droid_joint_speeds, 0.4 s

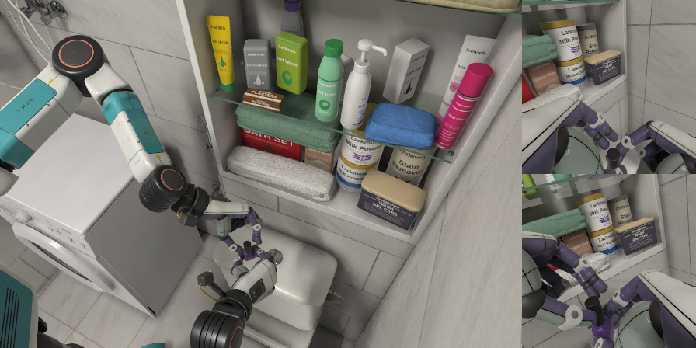R joints 36 36 -48 114 -139 44 -102, 510 32 1029, 0 83 -56, 100 1 1, 20, tips 16 29 121, 24 64 123, 7 65 123, -8 29 64, -17 31 56. L joints 110 41 -120 124 41 -52 131, 510 39 1074, 12 -51 -85, -97 -25 1, 28, tips 15 -26 122, 24 -69 123, 6 -69 123, -8 -31 78, -18 -32 70. Torso joints 479. Camera 465 -319 1755, 16 61 -78, 94 -32 -6

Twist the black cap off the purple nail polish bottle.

[0.00, 0.00, 0.00, 0.00, 0.00, 0.00, 0.00, 0.95, 0.000, 0.000, 0.000, 0.000, 0.000, 0.000, 0.000, 0.000, 0.000, 0.000, 0.000, 0.000, 0.000, 0.000, 0.000, -0.96, 0.57, 0.52, -0.06, -1.42, 0.89, 0.90, 0.70, 0.000, 0.000, 0.000, 0.000, 0.000, 0.000, 0.000, 0.000, 0.000, 0.000, 0.000, 0.000, 0.000, 0.000, 0.000, 0.001]
